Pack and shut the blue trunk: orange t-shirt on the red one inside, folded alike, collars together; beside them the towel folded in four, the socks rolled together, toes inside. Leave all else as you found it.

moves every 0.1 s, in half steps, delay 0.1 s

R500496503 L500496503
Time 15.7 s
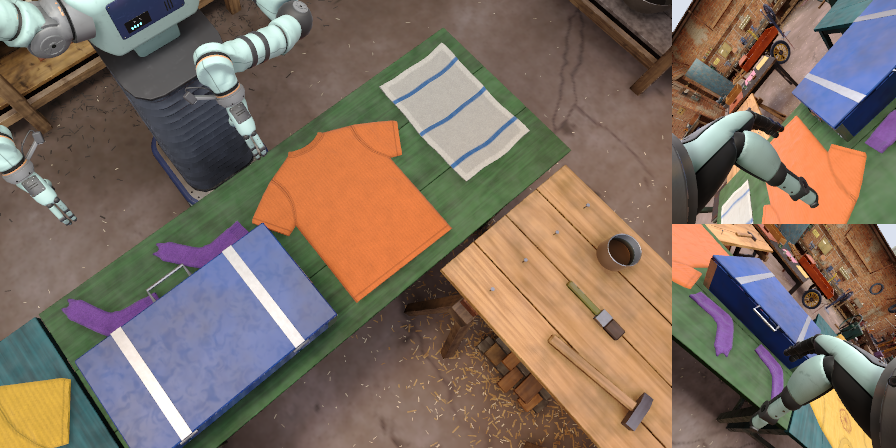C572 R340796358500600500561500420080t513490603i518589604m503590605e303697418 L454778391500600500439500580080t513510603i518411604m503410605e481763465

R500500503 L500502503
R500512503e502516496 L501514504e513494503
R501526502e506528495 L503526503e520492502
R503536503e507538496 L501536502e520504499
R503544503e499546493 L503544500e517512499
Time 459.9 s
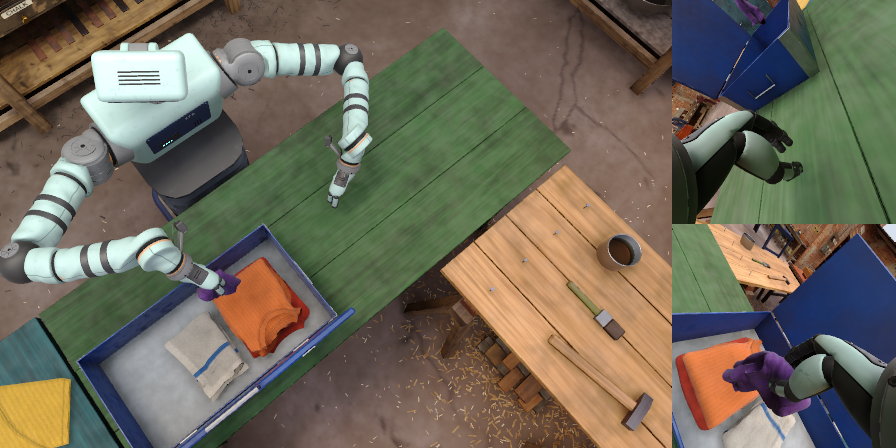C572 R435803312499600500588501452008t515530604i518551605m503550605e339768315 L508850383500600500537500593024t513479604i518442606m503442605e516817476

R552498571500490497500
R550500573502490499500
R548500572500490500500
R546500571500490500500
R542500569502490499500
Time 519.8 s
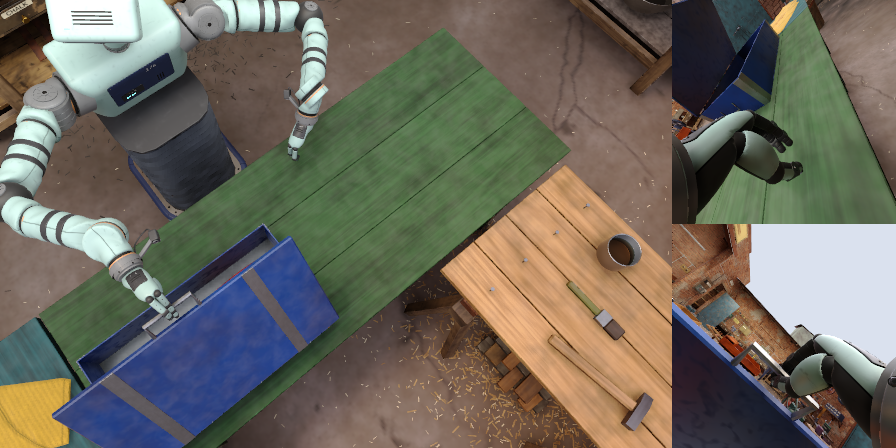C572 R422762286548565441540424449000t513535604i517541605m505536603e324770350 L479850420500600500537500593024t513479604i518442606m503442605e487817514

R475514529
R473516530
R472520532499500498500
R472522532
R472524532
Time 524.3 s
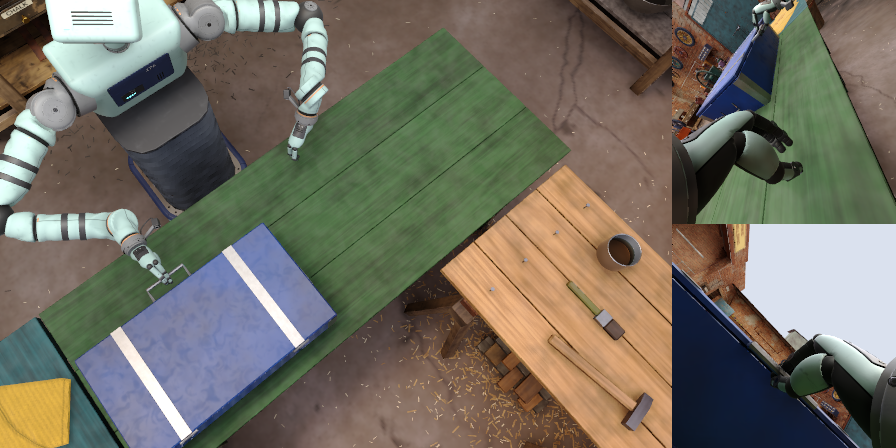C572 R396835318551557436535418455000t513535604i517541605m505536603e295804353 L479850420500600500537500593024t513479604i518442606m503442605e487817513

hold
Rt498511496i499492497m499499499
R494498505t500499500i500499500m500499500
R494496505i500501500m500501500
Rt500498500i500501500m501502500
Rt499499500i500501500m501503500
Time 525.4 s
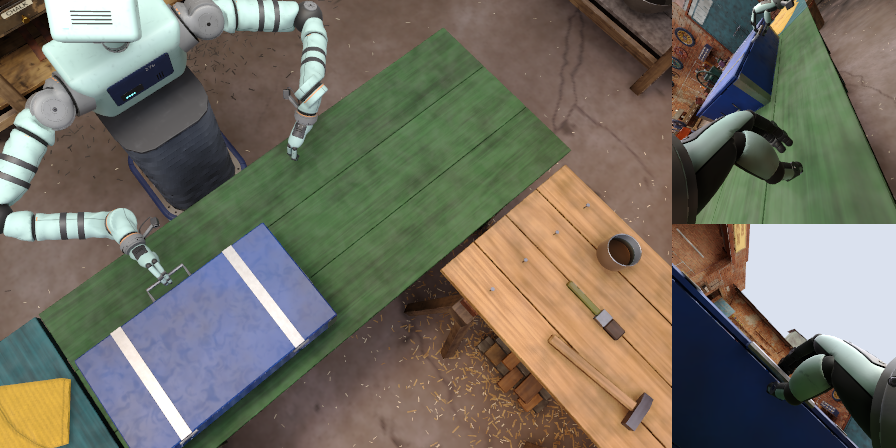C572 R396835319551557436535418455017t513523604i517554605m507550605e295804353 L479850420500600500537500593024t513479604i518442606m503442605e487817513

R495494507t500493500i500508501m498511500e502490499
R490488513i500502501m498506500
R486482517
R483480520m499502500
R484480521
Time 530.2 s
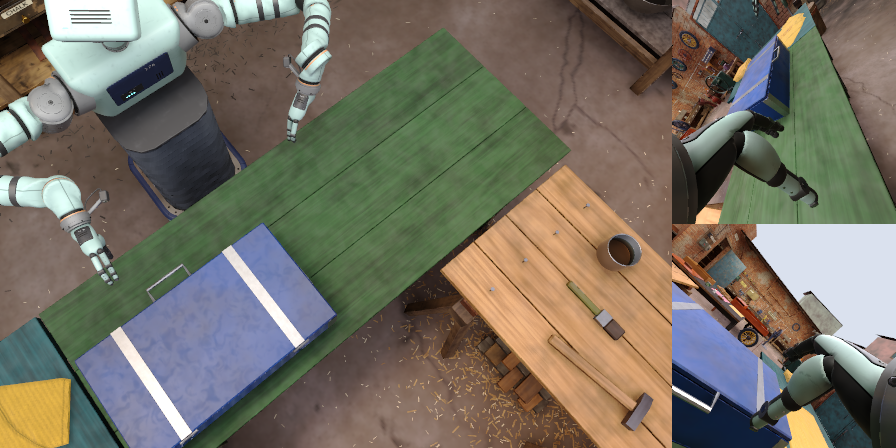C572 R373800319529581449540441429080t512490603i518586605m503590605e277773367 L481820425500600500537500593080t512510603i518411604m503410605e489798516

hold
hold
hold
hold
hold
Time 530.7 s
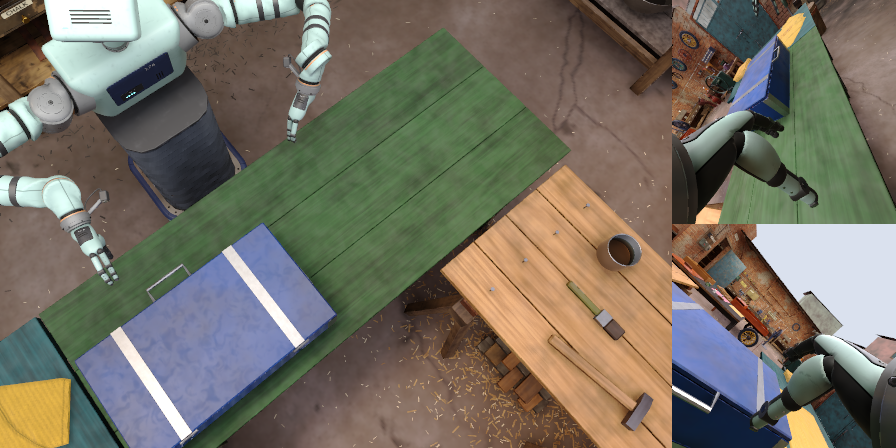C572 R373800319529581449540441429080t512490603i518586605m503590605e277773367 L481820425500600500537500593080t512510603i518411604m503410605e489798516

done
